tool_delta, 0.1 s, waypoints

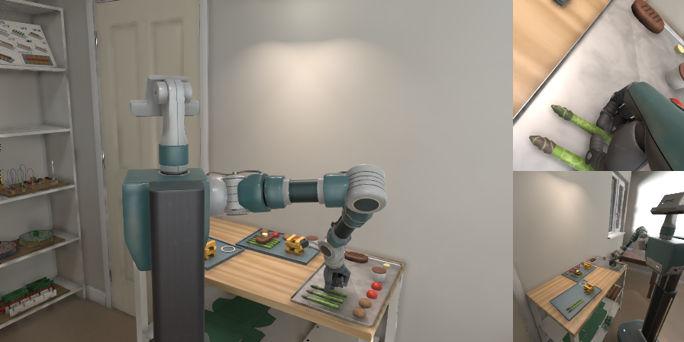R 269 688 1186, -12 98 -15, 50 19 85, 2, tips 18 34 106, 18 57 107, 7 43 66, -10 40 59, -21 40 53. Base. Camera 691, 1 22 98, 100 -3 0

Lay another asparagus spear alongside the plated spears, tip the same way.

R500498490501501500498t500503498i500496499m500501498r500500500l500500500 B500500500
